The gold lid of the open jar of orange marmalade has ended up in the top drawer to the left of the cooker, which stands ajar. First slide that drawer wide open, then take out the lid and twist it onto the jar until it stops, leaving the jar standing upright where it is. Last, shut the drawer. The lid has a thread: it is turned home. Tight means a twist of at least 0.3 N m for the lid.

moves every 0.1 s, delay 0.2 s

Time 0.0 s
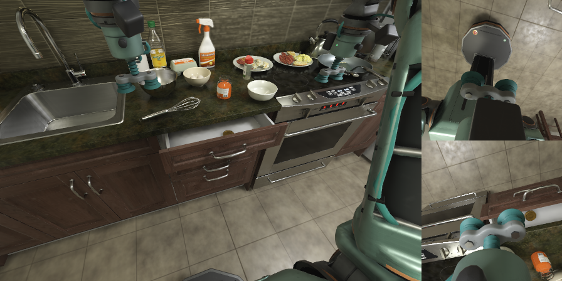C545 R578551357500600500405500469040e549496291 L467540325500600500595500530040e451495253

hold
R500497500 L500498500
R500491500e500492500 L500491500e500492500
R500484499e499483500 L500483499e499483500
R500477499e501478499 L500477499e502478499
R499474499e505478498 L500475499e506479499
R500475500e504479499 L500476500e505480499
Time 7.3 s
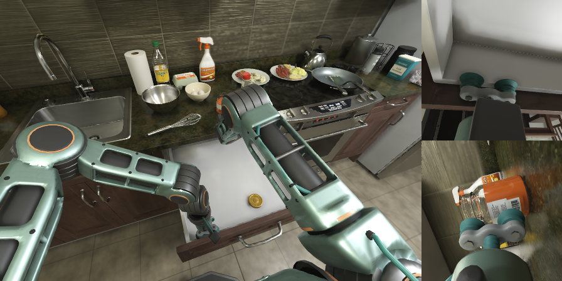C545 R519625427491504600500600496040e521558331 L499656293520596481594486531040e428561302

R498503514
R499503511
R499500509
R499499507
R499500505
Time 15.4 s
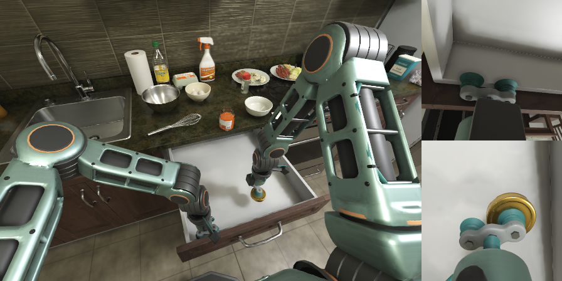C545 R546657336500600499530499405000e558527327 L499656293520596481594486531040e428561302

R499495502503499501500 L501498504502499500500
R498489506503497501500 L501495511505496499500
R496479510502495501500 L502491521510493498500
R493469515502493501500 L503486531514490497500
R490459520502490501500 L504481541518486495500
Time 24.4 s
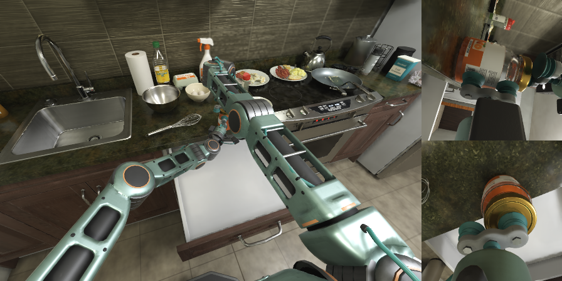C545 R514616411500600501599500514000e527568336 L519627405537503593501400503000e452593303

R501509502499496502500 L500503501500500500530
R501507501499490502500 L500503500
R502505499499484502500
R503502498499479501500e504490501 L498503499
R503500497499476501500
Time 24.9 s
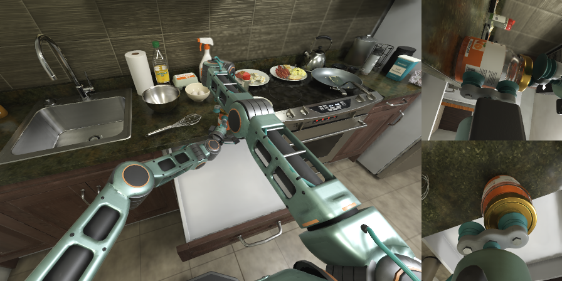C545 R514616410500600501598500522000e526567335 L519627404537504593501400504040e452592302

R503498496499473501500 L499500499
R504496495499470501500 L499500497
R505494494499467501500 L496499496
R506494494499465501500 L495499495
R506496494499466501500 L494499494
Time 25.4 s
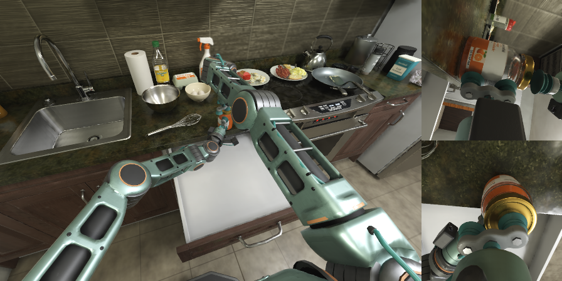C545 R515616408501600500575499567000e528561334 L518628402537504593501400503040e450592302

R506497495499471501500 L496499495
R505498496499476501500 L498500496
R504497497498483501500
R503498497498489501500
R501498498498494501500 L500500499
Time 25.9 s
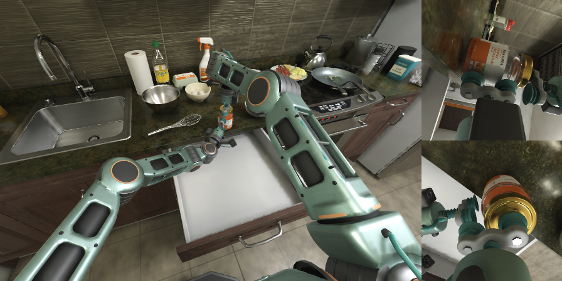C545 R518615406501600501529499596000e536551334 L516628400537503593501400503040e446589303

hold
hold
R501499498498501501500
hold
hold
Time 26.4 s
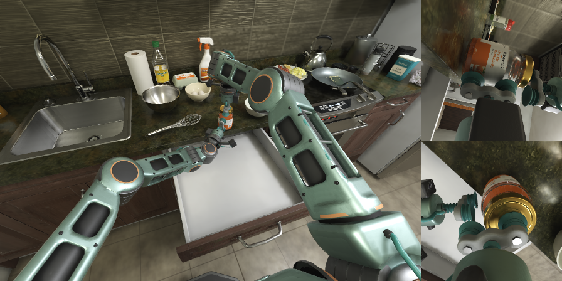C545 R518614406500600500521500598000e537549334 L516628400537503593501400503040e446589303

R499499499498506500500 L499499501
R497500499498512500500 L499499502500500500460
R496501499498516500500 L500500503
R496501500498519501500 L501500503
R497502500498518501500 L502500502
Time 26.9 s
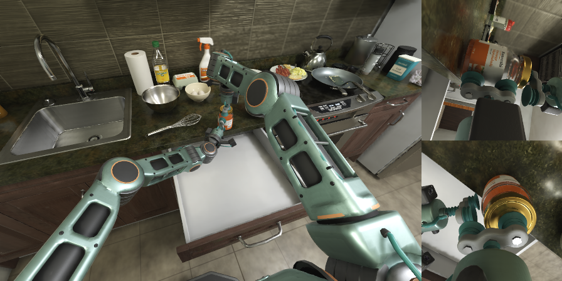C545 R518615406500600499533501594000e536551334 L516628401537503593501400503040e446590303

R498502500499514500500 L502500503
R499503499499509501500 L502500503
R500504499498505501500 L502500504
R501505499 L501500505
R501507499 L502500504
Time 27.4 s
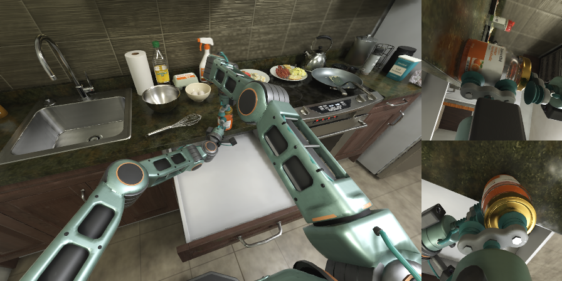C545 R516616407500600500556500583000e532557335 L516628403537503593501400503000e449591303

R501508499 L501500503
L501501503
R501509499497500502500 L501501503
R501510498
R501511498
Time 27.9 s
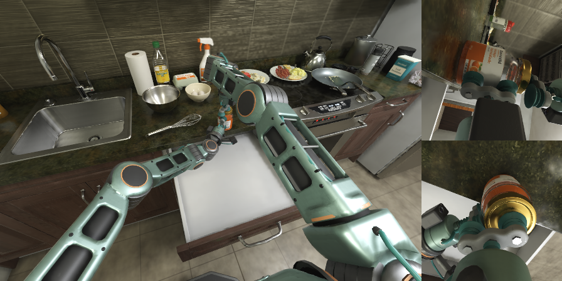C545 R516616408500600500557500582000e531557336 L517628405537503593501400503000e451593302

R501511499496500501500
R500511499496503501500
R499511499497508502500
R498511501497513502500
R498511502497518501500
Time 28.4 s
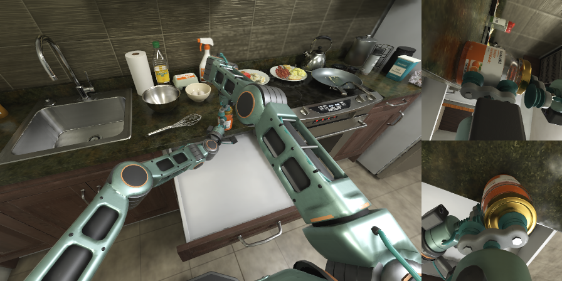C545 R516616408500600500560500580000e531558336 L517628405537504593501400504000e451592303

R497510503497523501500
R497510504497528502500
R497511506497529502500
R497511507498529501500
R497511507498528501500
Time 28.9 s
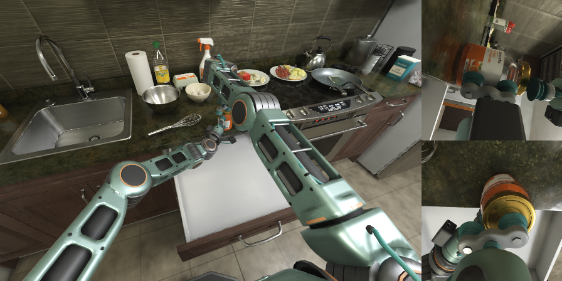C545 R515616409499600499585501552000e528563336 L516628405537504593501400504000e451592303

R497511507499527502500
R498511507499525502500
R499511507498522502500
R499511506498518502500
R500511505499513502500
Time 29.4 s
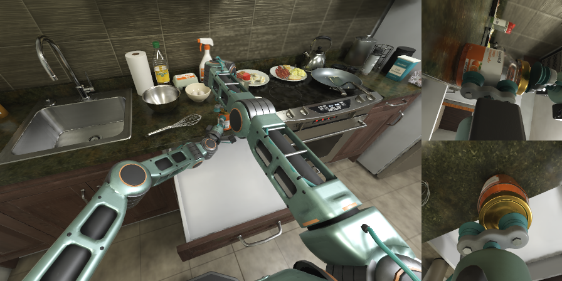C545 R514616412499600500600501508000e528567336 L516628406537505593501400505000e450592303

R500511504499508502500
hold
hold
hold
Re503497500
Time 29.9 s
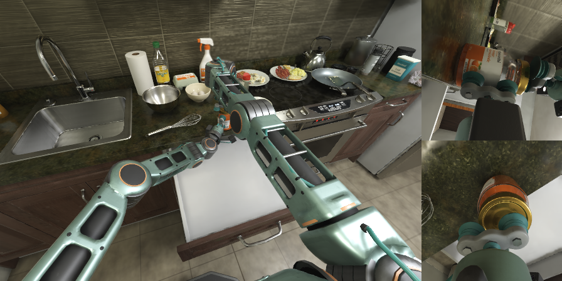C545 R514616413499600499600501493000e528568336 L516628406537505593501400505000e451592303

Re506489501
Re507485499
R500511503500501501530e508484500 L505502500501500500530
R500509503 L505502499
R500506502 L505503498
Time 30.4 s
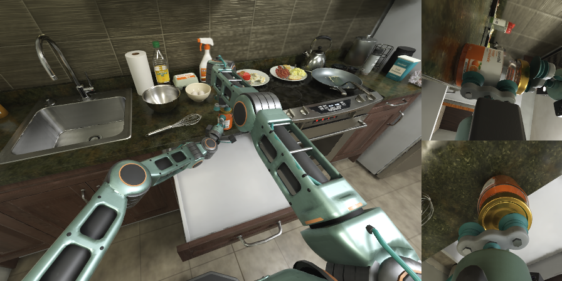C545 R514616413499600500600501493000e530563336 L516627406537505593501400504000e451592303

R500502502499501501500 L502503498
R501498502500501500500 L499501499
R501495501 L499500499
R500493500
R500492500 L498500496
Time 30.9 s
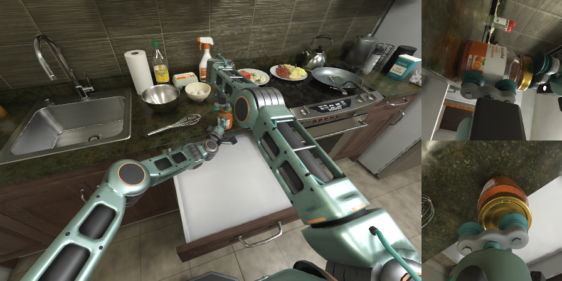C545 R514615412500600500600500492040e530559335 L517628404537504593501400504040e450591302

R500488501 L496499492
R501486499503497500500 L492496481
R502487495507492500500 L489494468498501501500
R504491490512486500500 L488496463494501505500
R505497487516481499500 L492499463490502510500
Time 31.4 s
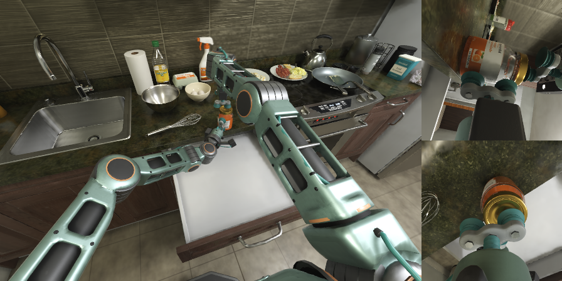C545 R514609412499600503600501495040e530555334 L514627397537505593502400504040e444587303

R505498486519478497500 L496502463487503513500
R504498484523475494500 L498505456482505517500
R503499481527472492500 L496506448478507521500
R503500479528472489500 L494505443476510523500
R505501479529473486500 L494506443475511523500
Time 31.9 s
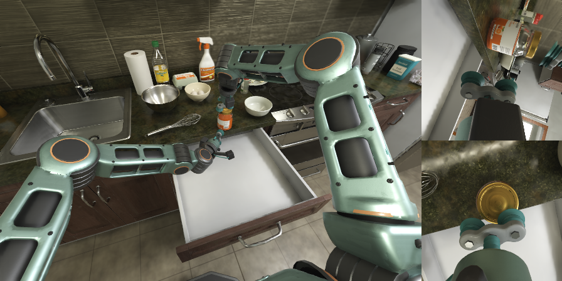C545 R516607405498593538594489533040e556533330 L510628375538535586525407527040e427572303

R506502480529475483500 L494507444474512521500
R506504482529477480500 L495508444473514520500e509473496
R504509488529480478500 L494508443472515519500e511479497
R502515494530483476500 L493507442472516517500
R501524501530486474500 L494507443472517515500
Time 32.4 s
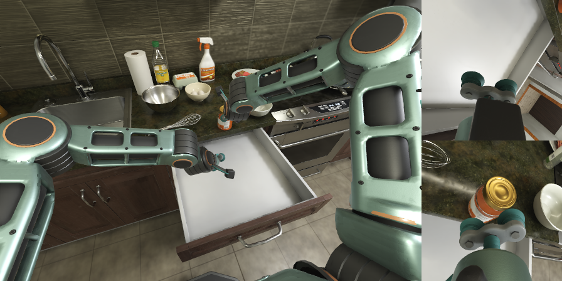C545 R519608394494561579560439552040e569524324 L507631345532580551565443550040e425556301

R500530506530489473500e453538523 L494508444472518514500
R500528507528492475500e462554526 L495507447472517511500
R499524505523494479500e480559524 L497505460479513507500
R499514503514497488500e493541515 L499502481489506503500
R500505501
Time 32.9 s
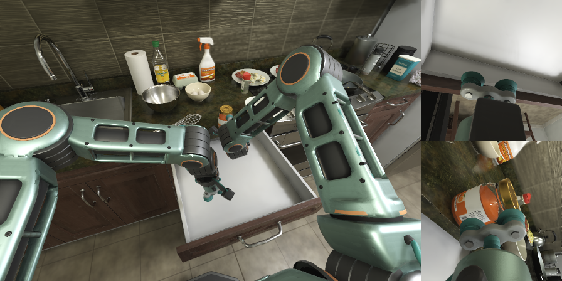C545 R520621395492516598512402517040e551539333 L505634315518598499589484543040e431549300

hold
hold
R500501504501500499460
R500503508502500498500
R499505511503500497500
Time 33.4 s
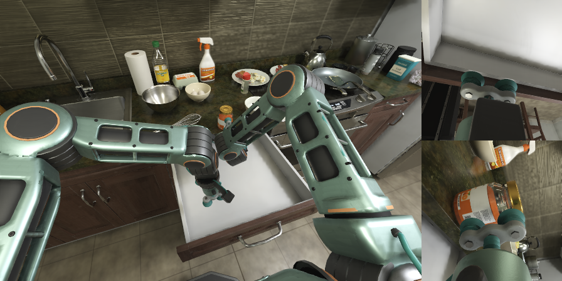C545 R519624396491509599505401509040e549549337 L504635313516598492590488541040e432550300

R499507513504500496500 L500500499
R499505513 L499500494498501501500
R499502511501500499500 L497501488496503501500
R499500509 L496503479494505501500
R499499506 L495505472492505501500
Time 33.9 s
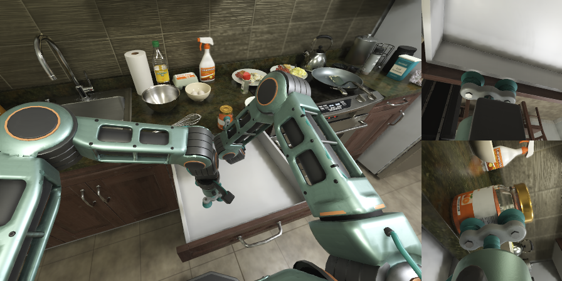C545 R519626401491504600500400504000e542552336 L504635312516598491591489541040e433550300

R499499504 L498505468492505501500
L501505468493504501500
R500500504 L505505469496502501500e503510503
R500500508 L509505470498501501500
R500500514 L510506471
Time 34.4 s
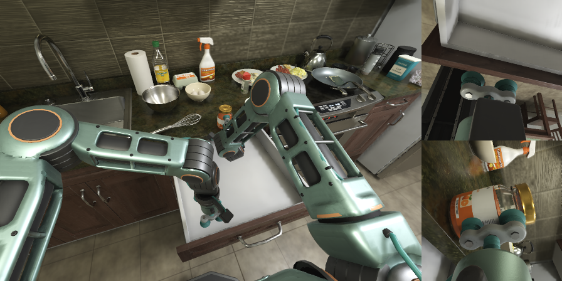C545 R519626405491505600500400505000e539551335 L503637296512597477594496533040e432552300

R500500520e486503497 L510506472
R500500524e484506497 L509509475
R500500526 L508513478
R500499526 L505518487
R500499527 L503521495
